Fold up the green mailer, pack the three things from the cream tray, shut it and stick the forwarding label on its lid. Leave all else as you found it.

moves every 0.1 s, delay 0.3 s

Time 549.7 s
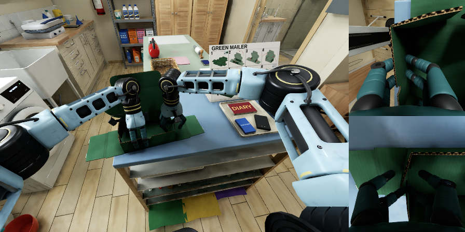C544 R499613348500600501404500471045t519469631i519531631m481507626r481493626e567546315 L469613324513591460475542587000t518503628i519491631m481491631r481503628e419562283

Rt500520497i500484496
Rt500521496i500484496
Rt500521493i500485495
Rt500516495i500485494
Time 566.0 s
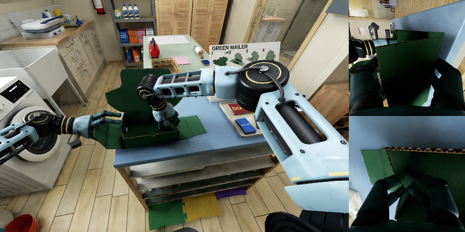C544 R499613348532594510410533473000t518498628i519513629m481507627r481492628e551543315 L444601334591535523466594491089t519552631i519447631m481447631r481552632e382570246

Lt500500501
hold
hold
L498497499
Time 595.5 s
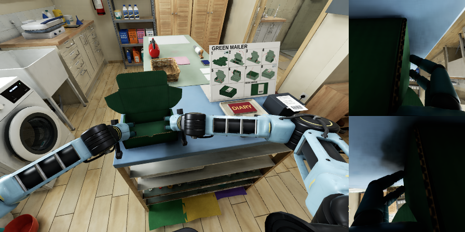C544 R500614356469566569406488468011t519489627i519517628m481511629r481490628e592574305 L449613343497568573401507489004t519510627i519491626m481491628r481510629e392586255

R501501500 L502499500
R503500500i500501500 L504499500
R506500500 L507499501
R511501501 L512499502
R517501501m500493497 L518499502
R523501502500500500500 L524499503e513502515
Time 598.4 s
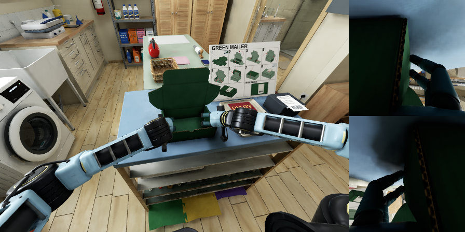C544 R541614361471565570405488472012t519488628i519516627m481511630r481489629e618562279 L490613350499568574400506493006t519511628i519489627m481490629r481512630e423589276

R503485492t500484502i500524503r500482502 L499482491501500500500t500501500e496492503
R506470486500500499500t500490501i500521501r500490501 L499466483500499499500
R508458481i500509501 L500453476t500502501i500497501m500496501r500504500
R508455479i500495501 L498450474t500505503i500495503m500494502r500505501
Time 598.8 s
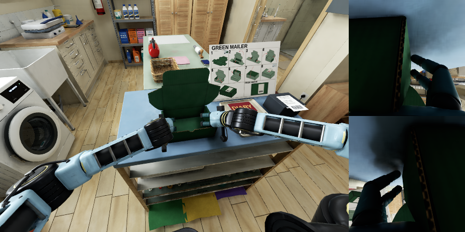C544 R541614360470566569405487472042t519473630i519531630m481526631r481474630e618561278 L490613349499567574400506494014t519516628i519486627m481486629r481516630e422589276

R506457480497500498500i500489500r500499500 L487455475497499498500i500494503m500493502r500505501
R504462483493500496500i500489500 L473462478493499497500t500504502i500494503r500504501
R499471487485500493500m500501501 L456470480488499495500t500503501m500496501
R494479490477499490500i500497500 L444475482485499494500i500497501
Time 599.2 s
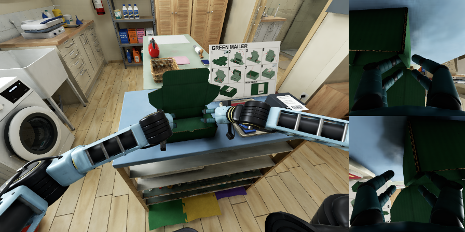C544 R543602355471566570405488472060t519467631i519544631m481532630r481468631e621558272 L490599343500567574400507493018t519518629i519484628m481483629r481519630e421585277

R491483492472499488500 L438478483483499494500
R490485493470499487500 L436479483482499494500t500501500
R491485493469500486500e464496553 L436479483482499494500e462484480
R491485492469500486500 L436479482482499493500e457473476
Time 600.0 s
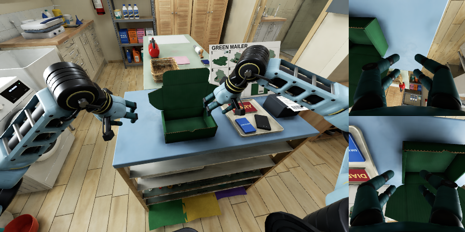C544 R542587347488596527403495475050t519467631i519533631m481533631r481467631e609556292 L456581330509587549402517488029t519523631i519478631m481477631r481522631e400578268

R499498498497500498500e494496504 L437478482482499493500e476461469
Re498495501 L437478482483499493500e483464473
L437478482483499493500e489467479
R500499499 L440481483484499493500e494471486
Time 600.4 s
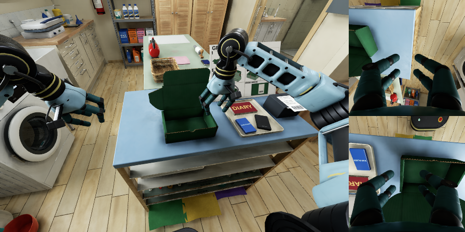C544 R540584345500600501403500475050t519467631i519533631m481533631r481467631e599554302 L435575324516594530404521483029t519523631i519478631m481477631r481522631e386564256

L458486488488499495500e498480492
L479493493
L495498497498500500500
hold
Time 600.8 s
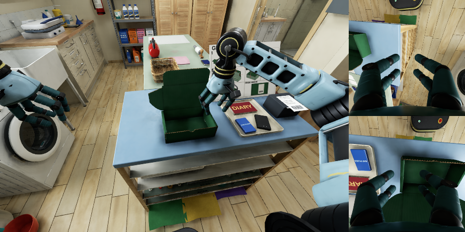C544 R540584345500600500403501475050t519467631i519533631m481533631r481467631e599552302 L413568318524596511406526478029t519523631i519478631m481477631r481522631e381552248

hold
hold
hold
R501500499
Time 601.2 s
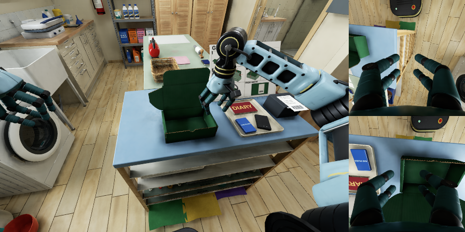C544 R540583345501600500403501475050t519467631i519533631m481533631r481467631e599552302 L408566316526596505407527476029t519523631i519478631m481477631r481522631e381549247

hold
hold
R501500498
hold
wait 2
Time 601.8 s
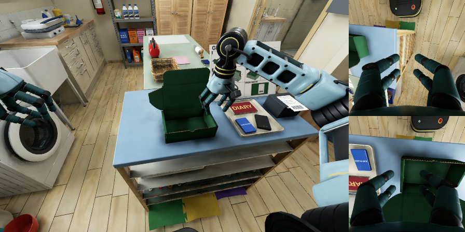C544 R540584345501600500403501475050t519467631i519533631m481533631r481467631e599552302 L408566316526596506407527476029t519523631i519478631m481477631r481522631e381549247

B500496499
B498486496
B496472493
B495458489
B494447486
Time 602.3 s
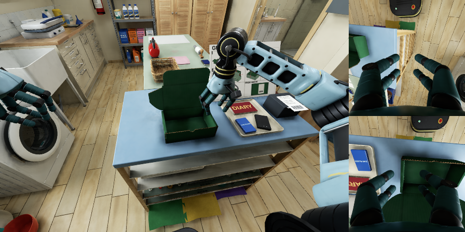C544 R540584345501600500403501475050t519467631i519533631m481533631r481467631e602552302 L408566316526596506407527476029t519523631i519478631m481477631r481522631e383549247

L505498500 B493441484
B492441484
B493445485
B494453487
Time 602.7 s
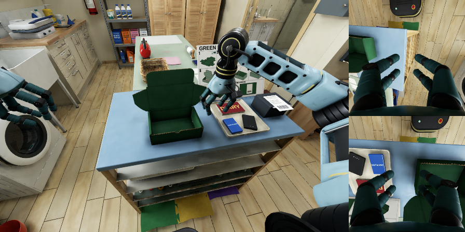C544 R541584345501600500403501475050t519467631i519533631m481533631r481467631e601552302 L409566316526596506407527476029t519523631i519478631m481477631r481522631e382549247

B496465491
B497480495
hold
R495498498
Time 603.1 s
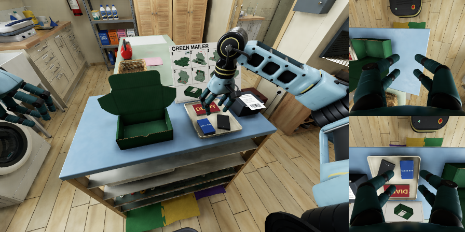C544 R540584345500600500403500475050t519467631i519533631m481533631r481467631e598552302 L407566316526596505407526476029t519523631i519478631m481477631r481522631e380549247

hold
hold
hold
hold
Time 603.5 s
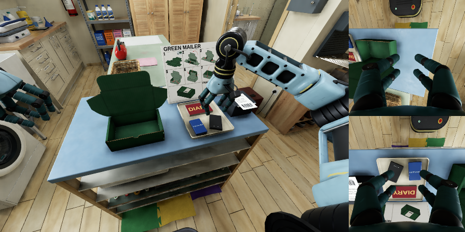C544 R539584345501600500403501475050t519467631i519533631m481533631r481467631e598552302 L407566316526596506407527476029t519523631i519478631m481477631r481522631e380549246

hold
hold
hold
Rt500492501i500508501m500508500r500491501
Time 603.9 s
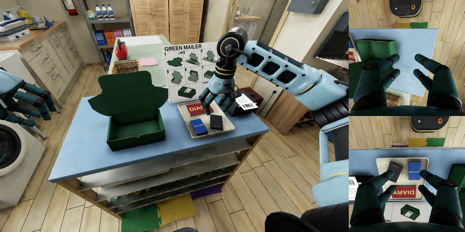C544 R540584345500600500403500475050t519467631i519533631m481533631r481467631e599552302 L408566316526596505407527476029t519523631i519478631m481477631r481522631e380549247

Rt500472500i500528500m500528499r500471500
Rt500453491i500544492m500548490r500454492
Rt500450482i500551482m500549484r500452485
Ri500538481m500538481r500462481
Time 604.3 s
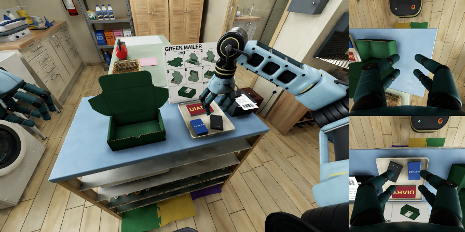C544 R540584345501600500403501475053t519465631i519534631m481535631r481466631e599552302 L408566316526596506407527476029t519523631i519478631m481477631r481522631e381549247

Rt500483488
Ri500510493
hold
R500500501t500506504i500493504m500494504r500506504
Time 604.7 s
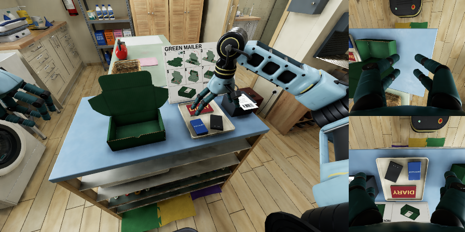C544 R540584345501600500403501475111t518411618i519585620m481585620r481416621e599552302 L408566316526596506407527476029t519523631i519478631m481477631r481522631e381549247

R499507518t500513509i500487508m500487509r500513509
R497515539t500513508m500487508r500513508
R495521555t500505503i500495502m500495503r500505503
R494523561t500503502i500496503m500496502r500504502
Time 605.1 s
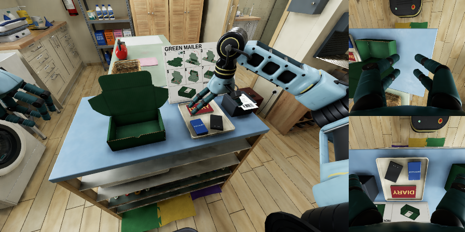C544 R540584345501600500403501475111t518410616i519590616m481590616r481410616e598552303 L408566316526596506407527476029t519523631i519478631m481477631r481522631e381549247

R494524561501500500500i500496502
R495522559t500505503i500491505m500493504r500507504
R497516542t500501501i500499501m500499501r500501501
R499508522
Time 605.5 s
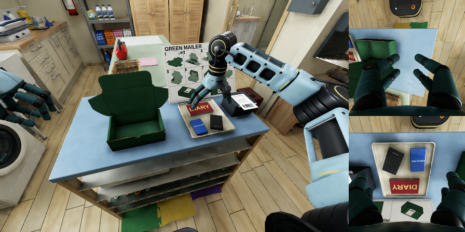C544 R538591364500600498403500475111t518419622i519581622m481581622r481419622e586554310 L408566316526596506407527476029t519523631i519478631m481477631r481522631e381549247

Rt500499499
hold
hold
R500514503501500501500
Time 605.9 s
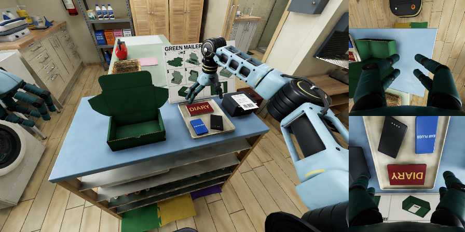C544 R537596377500600499403500475111t518421623i519579623m481579623r481421623e578554313 L408566316526596506407527476029t519523631i519478631m481477631r481522631e381549246

R499529506
R499540508
R499540507501501500500
R500533504
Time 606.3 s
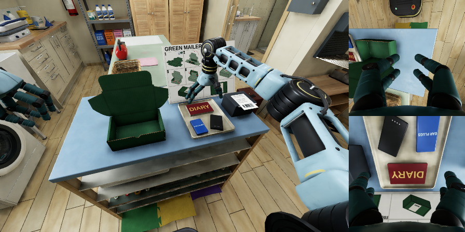C544 R537598378500600500403500475111t518421623i519579623m481580623r481421623e577556314 L408566316526596506407527476029t519523631i519478631m481477631r481522631e381549247

R500525501
R500519500
R500517499
R500511499
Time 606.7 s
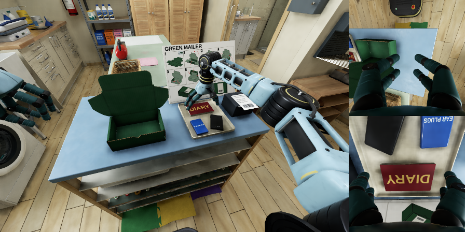C544 R537611380500600500403500476111t518421623i519579623m481580623r481421623e576560314 L408566316526596505407527476029t519523631i519478631m481477631r481522631e381549246

hold
R501501499
hold
hold
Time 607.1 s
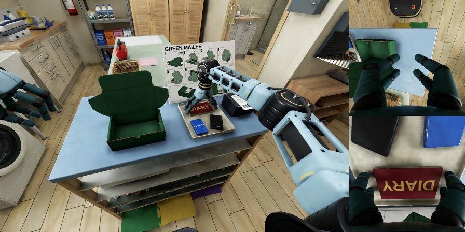C544 R537617381500600501403500476111t518421623i519579623m481580623r481421623e575562314 L408566316526596506407527476029t519523631i519478631m481477631r481522631e381549246

Rt500505503i500494504m500493504r500507504
hold
Rt500504503i500494504m500494504
Rt500503503i500494504m500501500r500505503
Rt500503503i500494504m500502499r500504503
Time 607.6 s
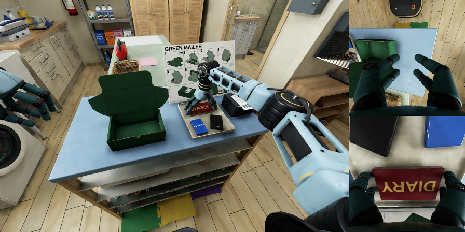C544 R537617381500600501403500476111t518423624i519577625m481577624r481423625e576563314 L408566316526596506407527476029t519523631i519478631m481477631r481522631e381549247

Rt500505503i500499500r500499500
Ri500493503m500494503r500503502
Rt500509503i500484506m500485506r500512504
Rt500514505i500474508m500477508r500522507
Rt500516505i500471508m500476507r500524506
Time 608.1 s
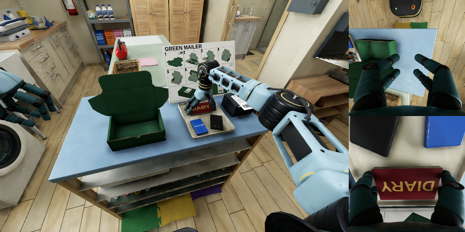C544 R537617381500600501403500476111t518427628i519574627m481576625r481427627e576563314 L408566316526596506407527476029t519523631i519478631m481477631r481522631e381549247

Rm500477507r500523507
hold
Ri500473508
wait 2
R501485498
R499470496
R491459485
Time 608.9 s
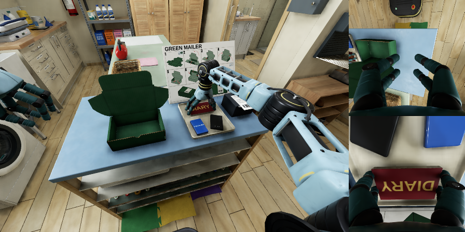C544 R537617381500600501403500476111t518429628i519572628m481572627r481429628e575563314 L408566316526596506407527476029t519523631i519478631m481477631r481522631e381549247

R482458471
R473461458
R467464451
R459470451
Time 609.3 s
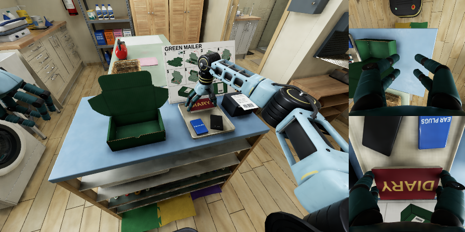C544 R534606377500600501403500476111t518429628i519572628m481572627r481429628e578558313 L408566316526596505407527476029t519523631i519478631m481477631r481522631e381549246

R450476456
R439485464498499500500
R430492471e452494511
R425497475e444493509
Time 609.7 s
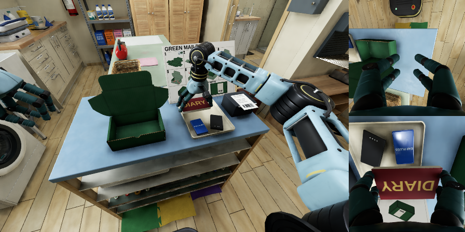C544 R523596363500600502403501476111t518429628i519572628m481572627r481429628e580556312 L408566316526596505407527476029t519523631i519478631m481477631r481522631e381549247

R424498476
R424498476
R424498476i500472508m500479507r500523507
R424498476
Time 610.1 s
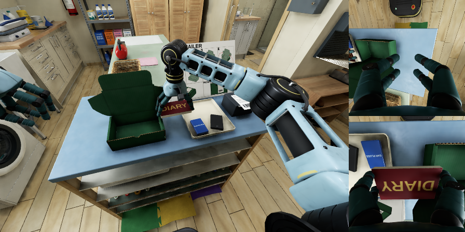C544 R496592352501600500403501475111t518429628i519572628m481572627r481429628e562552316 L408565316526596505407527476029t519523631i519478631m481477631r481522631e381549247

R428498478
R450499484
R475499491
hold
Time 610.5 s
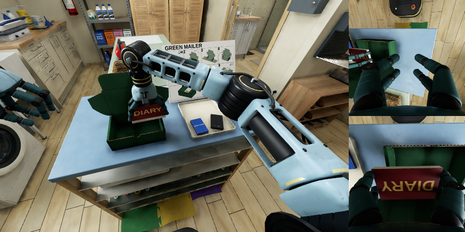C544 R469592345501600499403501475111t518429628i519572628m481572627r481429628e538550313 L408565316526596506407527476029t519523631i519478631m481477631r481522631e381549247

hold
hold
R501500499500499501500
hold
